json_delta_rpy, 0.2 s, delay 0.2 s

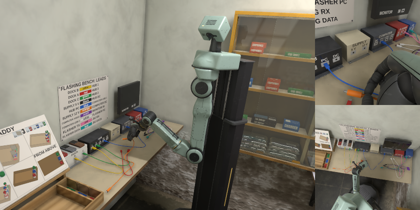R 351 -352 98, 42 -13 -90, -38 -92 -4, 0, tips 22 45 129, 26 63 130, 8 54 76, -13 52 68. Base. Camera 895 952 817, -47 -82 -31, -88 47 7

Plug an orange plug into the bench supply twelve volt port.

{"arm": {"position": {"x": -34.1, "y": -28.5, "z": 3.1}, "rotation": {"roll": -1.7, "pitch": -1.5, "yaw": -10.5}}}
